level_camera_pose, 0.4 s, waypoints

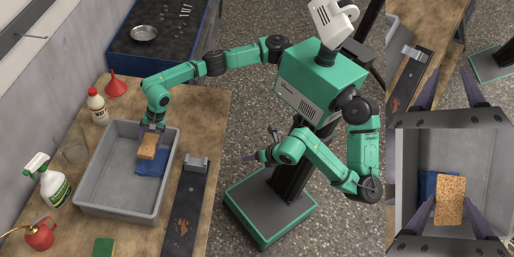R -156 994 733, -22 95 -20, -96 -19 19, 64. L 232 954 649, -32 83 46, 93 18 32, 46. Camera 1116, 1 77 63, 100 -2 0
R461748433478595480404481519064 L558739412468583546593518532046

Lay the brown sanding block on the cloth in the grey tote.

R461765433477595480404481519054
